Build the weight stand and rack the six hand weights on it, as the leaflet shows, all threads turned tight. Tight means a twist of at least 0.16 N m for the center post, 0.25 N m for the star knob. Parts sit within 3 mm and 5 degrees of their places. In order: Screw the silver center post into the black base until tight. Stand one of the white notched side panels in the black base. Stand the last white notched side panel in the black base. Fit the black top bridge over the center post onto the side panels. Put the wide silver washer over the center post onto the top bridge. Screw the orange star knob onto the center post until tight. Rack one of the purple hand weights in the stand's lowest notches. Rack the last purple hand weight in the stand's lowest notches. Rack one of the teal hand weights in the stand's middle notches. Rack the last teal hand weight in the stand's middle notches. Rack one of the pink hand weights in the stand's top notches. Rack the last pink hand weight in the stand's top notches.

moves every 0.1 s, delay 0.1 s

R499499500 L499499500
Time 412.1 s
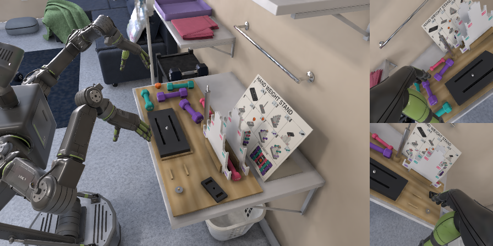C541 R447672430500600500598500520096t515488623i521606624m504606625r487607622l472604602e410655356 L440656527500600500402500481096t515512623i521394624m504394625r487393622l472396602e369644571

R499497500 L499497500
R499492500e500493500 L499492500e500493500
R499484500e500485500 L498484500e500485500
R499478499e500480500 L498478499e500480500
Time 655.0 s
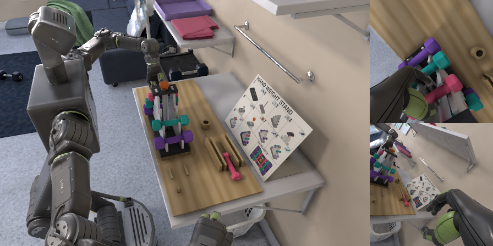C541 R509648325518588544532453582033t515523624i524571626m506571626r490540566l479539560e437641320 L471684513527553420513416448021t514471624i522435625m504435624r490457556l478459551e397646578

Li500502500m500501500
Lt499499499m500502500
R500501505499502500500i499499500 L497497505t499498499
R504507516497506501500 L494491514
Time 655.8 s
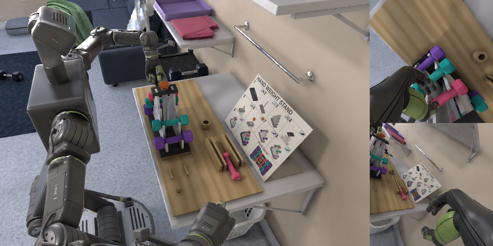C541 R513655338520592533547461579032t515523624i523570626m506571626r490540566l479539560e429648318 L468678522520557420510418444021t514471623i522435625m504434624r490457556l478459551e393644579

R515524545493516505500 L500486509513523501500i501498500r500501505l500501504
R515524545494516505500e499501500 L501486507515525500500r500500503l501501506
R515524545495515505500 L500487507514525498500m500499500r500500502
R514523546495515505500 L498487507514525497500m500499500l501501504
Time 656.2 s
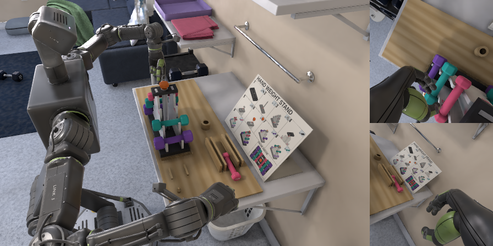C541 R520667357519596519568473569032t515523624i523570626m506571626r490540566l479539560e426650317 L467673526493572431487431429025t514473624i523433625m506433625r490459562l478461557e401641577

R514523546496514505500 L497486507514525495500r500500502l500500502
R514523546496513504500 L497487506513525494500r500500502e504488498
R514524545496512504500 L497487507512525493500r500500502
R515524545497511504500 L497487507512525492500
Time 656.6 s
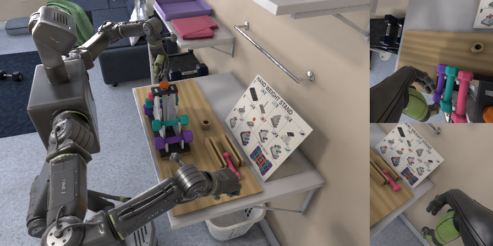C541 R526676374514598510581483557032t515523624i523570626m506571626r490540566l479539560e434644319 L466668530478584450459446427026t514474624i523433625m506433625r490459564l478461559e405636576

R515523544498509504500 L496487507511525491500
R514523544498508504500e543483522 L495488507510525490500
R514524544498508503500e544482527 L494488508509525489500
R514523544499507502500e544486532 L494488509508525488500
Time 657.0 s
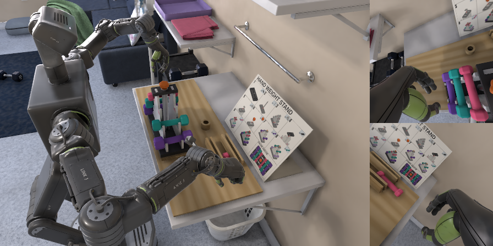C541 R533689396507600504589492544032t515523624i523570626m506571626r490540566l479539560e452637326 L465663534476595478423468444026t514474624i523433625m506433625r490459565l478461559e401634576

R514523544499507503500e543494536 L493488509507525487500
R513523544500506502500e540499538 L493488510505525487500
R513523543500505501500 L493489511504525487500
R514523542499504502500 L492489512503526486500
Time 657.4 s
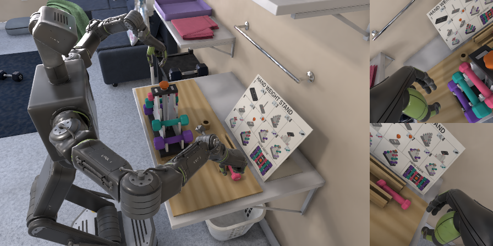C541 R539700416504600502593496536032t515523624i523570626m506571626r490540566l479539560e471633342 L463658539490599495404489476026t514474624i523433625m506432625r490459565l478461559e389635579

R514523541499504502500 L492489514501526485500
R512520537500504501500 L492490515500525485500
R510517530500503501500 L492491516499525486500
R508512523e513504529 L491491518497526486500
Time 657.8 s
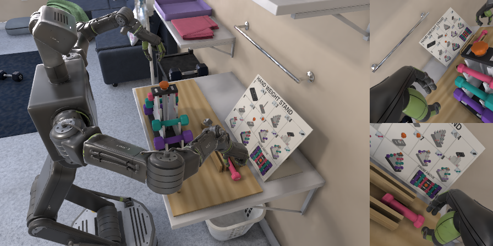C541 R545711433500600501595500530032t515523624i523570626m506571626r490540566l479539560e484636360 L461654546511599496402511515026t514474624i523433625m506432625r490459565l478461559e369638579

R505508515500501500500e508504519 L491491520496525486500
R502503506e503502508 L491492522495524487500
L492493523494523488500
L492495523494522489500
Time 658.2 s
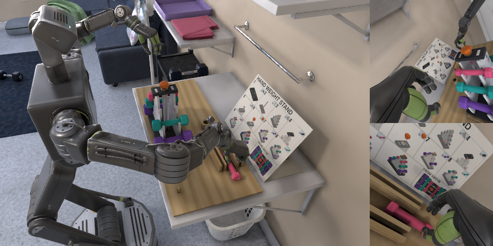C541 R547714439499600500596500529032t515523624i523570626m506571626r490540566l479539560e487638369 L458651554526595484415530544026t514474624i523433625m506432625r490459565l478461559e357639576

L492496521495518491500
L494497518495514493500
L495497512497510495500
L497498504499505498500
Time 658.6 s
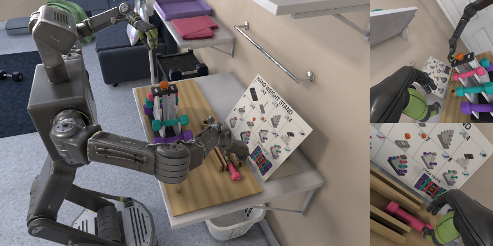C541 R547714439500600500596500529032t515523624i523570626m506571626r490540566l479539560e487638369 L455649564533588467437547562026t514474624i523433625m506432625r490459565l478461559e358639576

hold
hold
hold
hold
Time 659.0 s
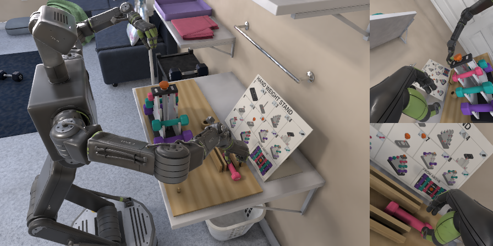C541 R547714439500600500596500529032t515523624i523570626m506571626r490540566l479539560e487638368 L455649565533588466439547563026t514474624i523433625m506432625r490459565l478461559e359639576

hold
R500499498 L500499498
L500499497
R500499498
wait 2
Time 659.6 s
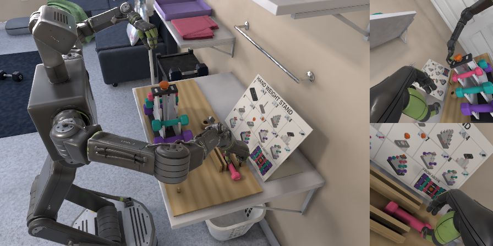C541 R547714439500600500596500529032t515523624i523570626m506571626r490540566l479539560e487638368 L455649564533588466439547563026t514474624i523433625m506432625r490459565l478461559e359639577

R499502499
R499514498500501500500
R499526498
R499530498
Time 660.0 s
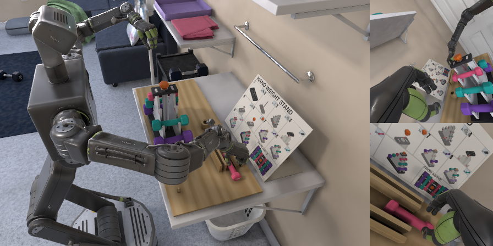C541 R547716439500600500596500528032t515523624i523570626m506571626r490540566l479539560e487639369 L455649564533588466439547563026t514474624i523433625m506432625r490459565l478461559e359639576

R500527499t500505501i500494500m500494500
R499521499t500510501
R499515499t500506500i500494499m500494499
R499507499t500506500i500495500m500494500
